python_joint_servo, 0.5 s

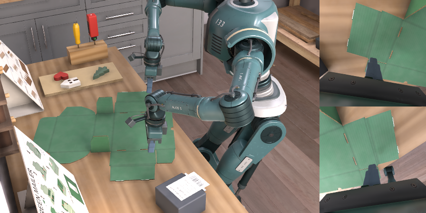R joints 91 28 -108 116 -105 71 -86, 385 -63 867, 12 5 -99, -6 -100 -6, 0. L joints 90 76 -108 120 78 -67 49, 386 326 866, 12 -6 -99, 6 -100 7, 0. Torso joints 388. Base. Camera 377 1571 1877, -2 -83 -56, -100 4 -2
right.servo_j([1.580, 0.497, -1.888, 2.017, -1.824, 1.235, -1.505])
right.gripper.move(0.000)
left.servo_j([1.567, 1.332, -1.886, 2.086, 1.364, -1.165, 0.855])
left.gripper.move(0.000)
torso.move(0.388)
base.move(0.000, 0.000, 0.000)

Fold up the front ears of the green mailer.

right.servo_j([1.518, 0.537, -1.975, 2.144, -1.959, 1.256, -1.359])
left.servo_j([1.476, 1.446, -1.941, 2.163, 1.207, -1.115, 0.884])
